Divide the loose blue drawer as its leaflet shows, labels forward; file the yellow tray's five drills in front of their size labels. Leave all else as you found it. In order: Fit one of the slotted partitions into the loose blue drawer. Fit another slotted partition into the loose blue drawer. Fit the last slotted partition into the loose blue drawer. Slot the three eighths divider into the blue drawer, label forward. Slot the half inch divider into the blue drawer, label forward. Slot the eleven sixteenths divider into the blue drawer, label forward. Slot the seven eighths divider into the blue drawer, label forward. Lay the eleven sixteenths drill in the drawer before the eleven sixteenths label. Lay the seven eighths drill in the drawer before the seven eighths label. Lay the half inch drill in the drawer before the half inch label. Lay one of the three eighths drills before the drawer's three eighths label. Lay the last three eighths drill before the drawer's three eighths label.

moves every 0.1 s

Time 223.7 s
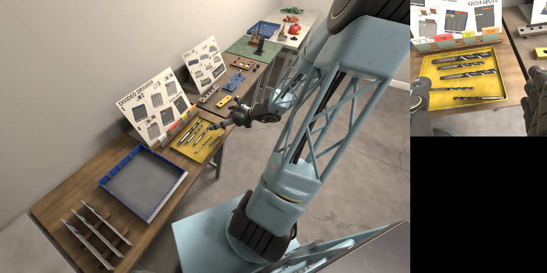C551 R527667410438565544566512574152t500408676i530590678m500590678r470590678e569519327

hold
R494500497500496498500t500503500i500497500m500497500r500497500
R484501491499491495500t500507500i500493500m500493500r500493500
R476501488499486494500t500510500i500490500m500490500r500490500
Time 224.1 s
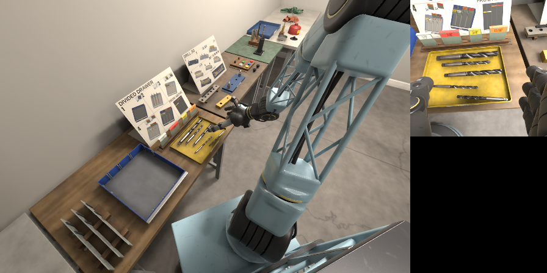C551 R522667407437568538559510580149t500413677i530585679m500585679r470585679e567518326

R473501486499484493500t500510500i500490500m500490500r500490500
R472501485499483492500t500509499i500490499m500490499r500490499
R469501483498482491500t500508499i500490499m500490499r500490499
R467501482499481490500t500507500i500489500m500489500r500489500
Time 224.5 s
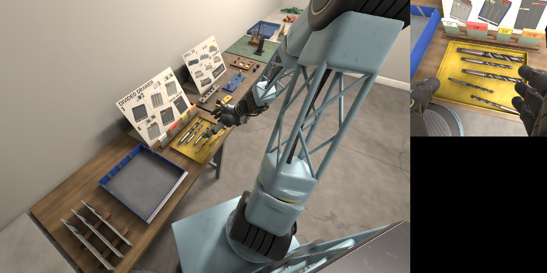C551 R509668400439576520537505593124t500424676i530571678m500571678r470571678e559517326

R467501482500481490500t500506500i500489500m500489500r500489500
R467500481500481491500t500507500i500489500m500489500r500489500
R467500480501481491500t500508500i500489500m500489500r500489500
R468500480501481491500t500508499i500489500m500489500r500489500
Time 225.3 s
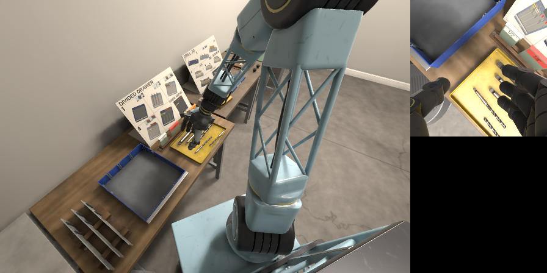C551 R481668381459591495480497598080t500441676i530544678m500544678r470544678e539513322

R468500477504482492500t500511500i500488500m500488500r500488500
R467499476505481492500t500510500i500488500m500488500r500488500
R467498476506481492500t500510500i500488500m500488500r500488500
R468499475506481493500t500511500i500488500m500488500r500488500
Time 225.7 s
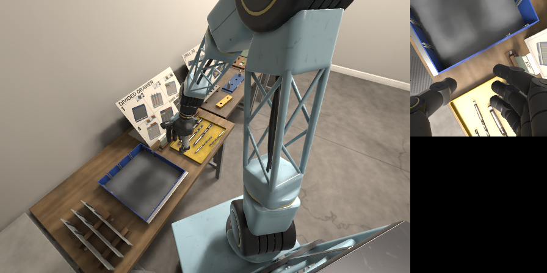C551 R467668371473596493453493588054t500453676i530530678m500530678r470530678e529512318

R468499474506482493500t500512500i500488500m500488500r500488500
R469499474506482493500t500512500i500489500m500489500r500489500
R469499474507481494500t500512500i500495500m500495500r500495500
R470499474507481495500t500512500i500496500m500496500r500496500
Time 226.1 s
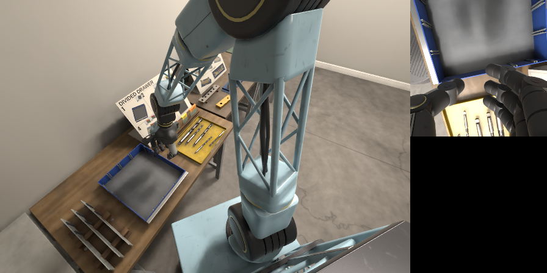C551 R454668360484599496429491570030t500466676i530519678m500519678r470519678e521511313

R470499473507481495500t500513500
R470499472508481495500t500512500
R470499471508481496500t500503499i500497499m500497499r500497499
R471499471508481496500t500510496i500493498m500493498r500493498
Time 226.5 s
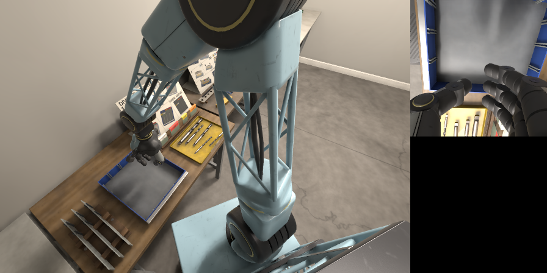C551 R441667347491599504411490545017t500476676i530517678m500517678r470517678e513511308

R472499472508481497500t500503500i500499500m500499500r500499500
R472500471508481498500t500504499i500499500m500499500r500499500
R473500471508481499500t500509498i500497499m500497499r500497499
R473501471508481499500t500500501i500503501m500503501r500503501
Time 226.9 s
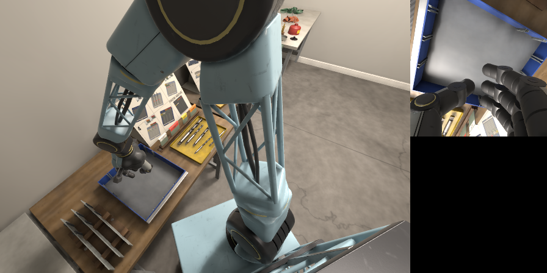C551 R430667336492599513403489520009t500482674i530514677m500514677r470514677e506511302

R474502470508481499500i500503501m500503501r500503501
R474502469508481499500
R474502469508481500500
R475503470507480500500
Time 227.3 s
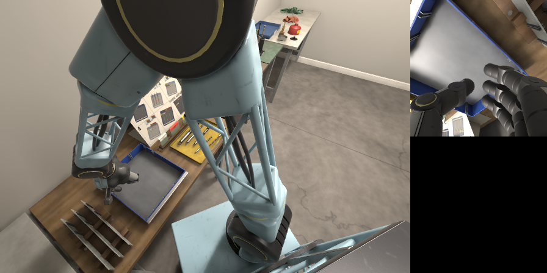C551 R417668322487596523401491486013t500481676i530517678m500517678r470517678e499512297

R476504469507480500500
R476505469507481501500
R476506468507480502500
R477506469506480502500
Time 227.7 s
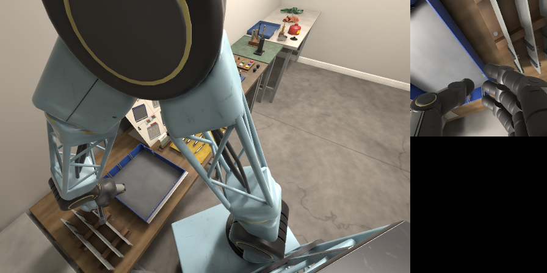C551 R406671308479593528411493456013t500481676i530517678m500517678r470517678e492514292

R478507469505481501500
R478508468504482501500
R478509468504483501500
R478509468502484501500
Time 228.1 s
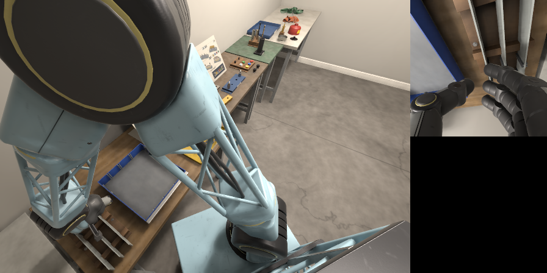C551 R396674294470591528426496433013t500481676i530517678m500517678r470517678e484517287

R478510468501485501500
R480511470500486501500
R482510471499487501500e484509500
R484508475499489501500
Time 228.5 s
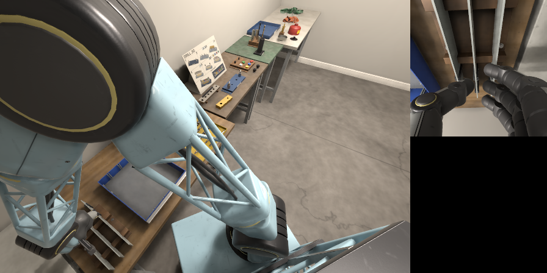C551 R387679281465591521441496420013t500481676i530517678m500517678r470517678e476521286

R486507479500490500500
R491505484500493500500
R496502494
R500500500
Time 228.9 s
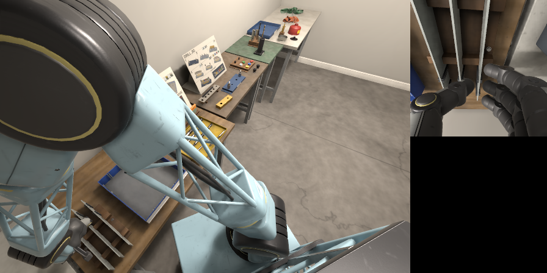C551 R384681275463591518447496415013t500481676i530517678m500517678r470517678e472523285

hold
hold
R502505497
R503514491
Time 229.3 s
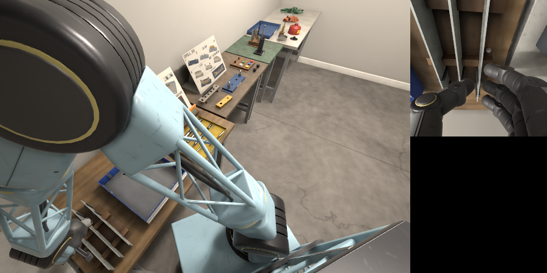C551 R384682274463591518447495415013t500481676i530517678m500517678r470517678e471524285

R502520490500499500500
R501521495
R501520500
R501520500
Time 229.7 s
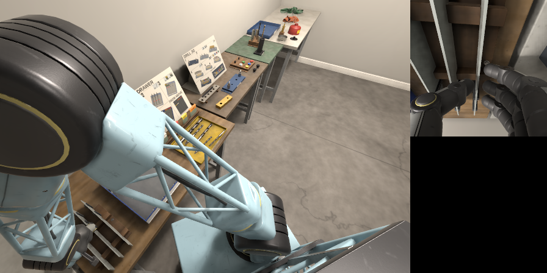C551 R385692272463591518448496415013t500481676i530517678m500517678r470517678e465528281

R500514499
R500506500
hold
hold
Ri500499500m500499500r500499500
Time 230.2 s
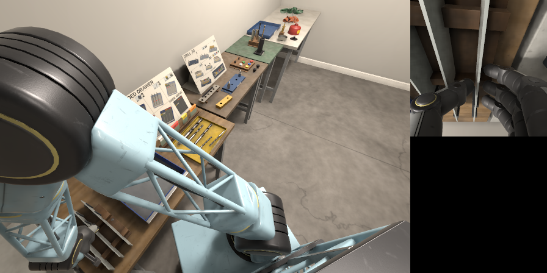C551 R385694272463591518448496415013t500481676i530517678m500517678r470517678e462530280

Rt500503500i500496500m500496500r500496500
Rt500504500i500495500m500495500r500495500
Rt500505500i500495500m500495500r500495500
Rt500505500i500495500m500495500r500495500
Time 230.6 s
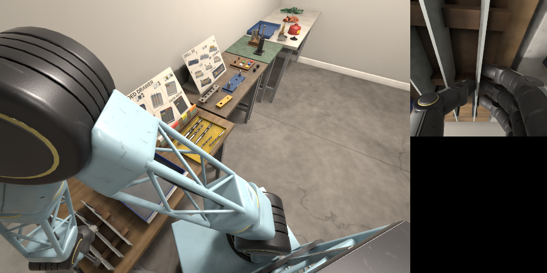C551 R385694272463591518448496415005t500484676i530512678m500512678r470512678e462530280

Rt500505500i500495500m500495500r500495500
Rt500505500i500495500m500495500r500495500
Rt500505498i500497499m500497499r500497499
Rt500515493i500493496m500493496r500493496
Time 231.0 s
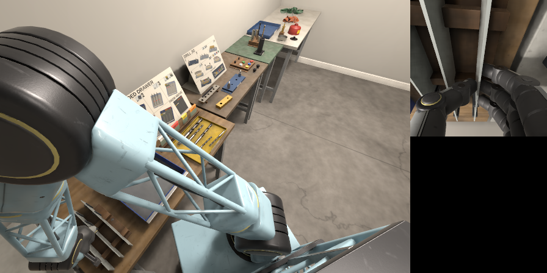C551 R385694272463591518448496415000t500486676i530509679m500509679r470509679e462530280

Rt500524486i500488493m500488493r500488493
Rt500525485i500487493m500487493r500487493
R500490500t500525486i500487494m500486494r500486494
R501476500t500524487
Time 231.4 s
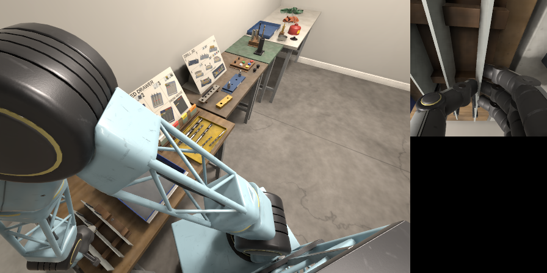C551 R385693272463591518448496415000t500489675i530508677m500509677r470509677e463529280

R502461501
R503450503
R510457516
R520474532499500500500m500483492r500491496
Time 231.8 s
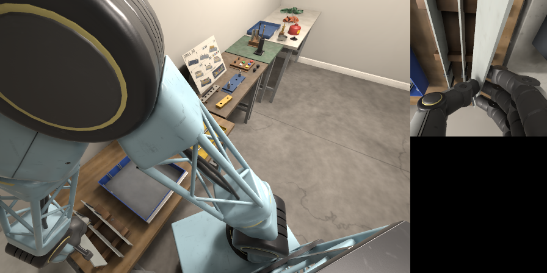C551 R387675275463591518448495415000t500491674i530507677m500510679r470506677e478520285

R526489544
R529497549
R530500549
R530501549500500500500t500520489m500481491r500490495
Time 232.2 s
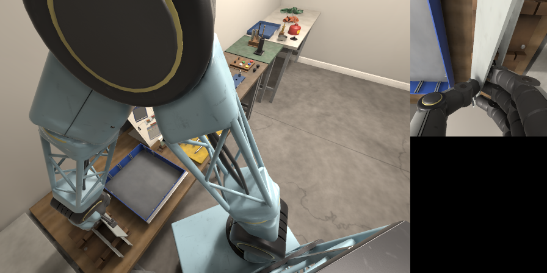C551 R399673295462591517448494415000t500491674i530507677m500511679r470506677e490515291

R530501548
R530502548499501500500
R530502548
R530501549
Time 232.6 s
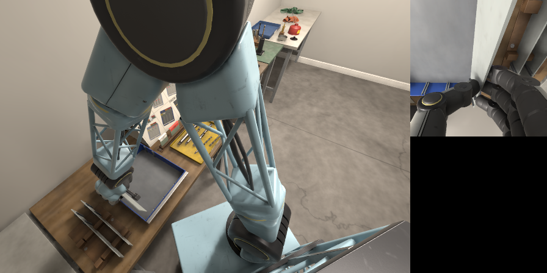C551 R413674319462591515448493415000t500491674i530507677m500510679r470506677e498512296

R526501541500500500500
R519500530
R514500522m500480490
R513500521
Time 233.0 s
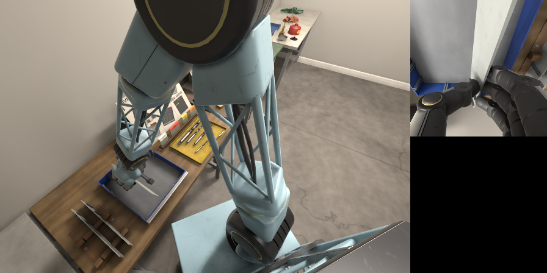C551 R420674331462591515448492415000t500491674i530507677m500510679r470506677e504512303

R513500521
R512500521
R512500520499500501500
R512500520e513502516
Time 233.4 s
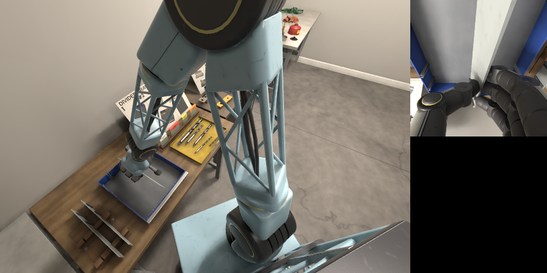C551 R426675341461591515448492415000t500491674i530507677m500510679r470506677e509513311

R513500520e513502515
R513502520e511503516
R514510522
R512514520t500520490m500479489
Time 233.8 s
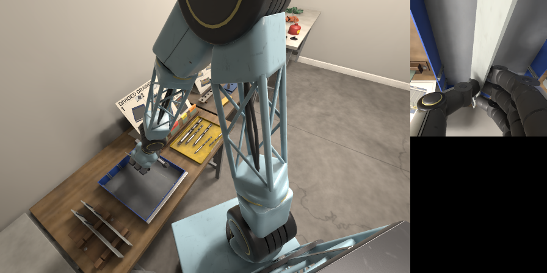C551 R432678350461591514448491415000t500491674i530507677m500510679r470506677e512514317

R506509510
R503502503
hold
hold
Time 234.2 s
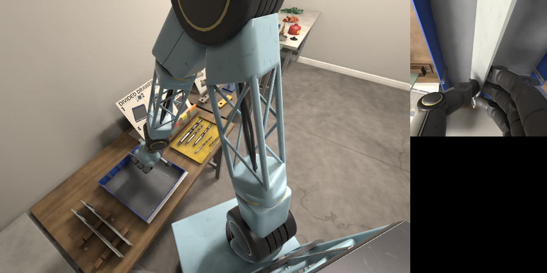C551 R433679352461591515448491415000t500491674i530507677m500510679r470506677e510515318

hold
hold
hold
Re496497501
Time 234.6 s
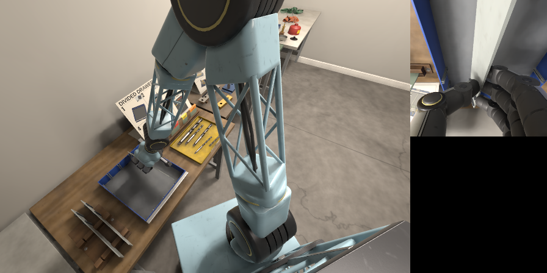C551 R433679352461591515448491415000t500491674i530507677m500510679r470506677e510515318

Rt500519490i500489495m500478488r500491496e490496500
Re486496497
Re486496496
R501500499e486495496
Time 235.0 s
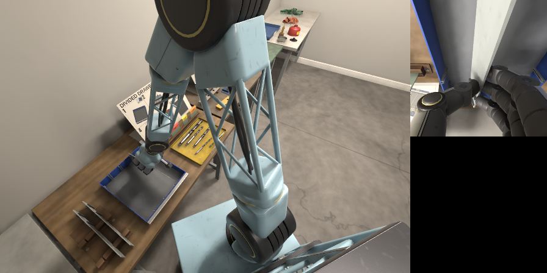C551 R433683352461591515448491415000t500491674i530507677m500510679r470506677e505517317

R501500500e485495497
Re484494497
R500499500e483494497
Re482494498
